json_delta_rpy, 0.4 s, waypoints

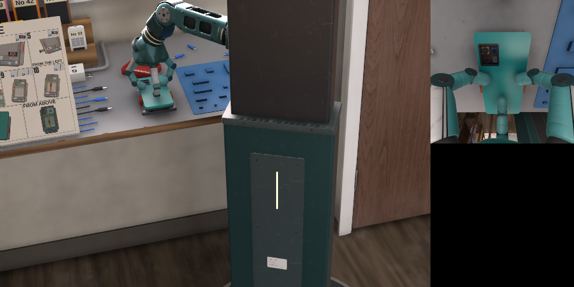R 195 412 32, 0 0 -100, -3 -100 0, 46, tips 0 -31 137, 27 15 137, -27 16 137. Base. Camera -1395 -237 979, 80 24 -55, 26 -96 -5

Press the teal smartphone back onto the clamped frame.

{"arm": {"position": {"x": 0.0, "y": -0.6, "z": -3.3}, "thumb": {"thumb_x": 0.0, "thumb_y": -0.2, "thumb_z": 0.1}, "index": {"index_x": 0.8, "index_y": 0.0, "index_z": 0.5}, "middle": {"middle_x": -0.7, "middle_y": -0.1, "middle_z": 0.2}}}
